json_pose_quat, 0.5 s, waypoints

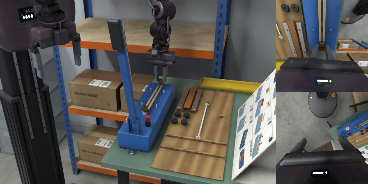R 268 -32 325, 0 0 -100, 0 100 0, 110. L 201 460 96, 0 0 -100, -92 -39 0, 23. Base. Camera 1037 -448 676, -65 60 -46, 69 72 -3
{"right": {"position": [0.268, -0.032, 0.325], "rotation": [0.001, 0.000, -1.000, 0.002], "gripper": 0.110}, "left": {"position": [0.201, 0.460, 0.096], "rotation": [0.002, -0.834, 0.552, 0.001], "gripper": 0.023}, "base": [0.000, 0.000, 0.000]}

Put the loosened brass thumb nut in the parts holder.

{"right": {"position": [0.267, -0.032, 0.325], "rotation": [0.001, 0.000, -1.000, 0.001]}, "left": {"position": [0.200, 0.460, 0.096], "rotation": [0.000, -1.000, 0.011, 0.002], "gripper": 0.013}}
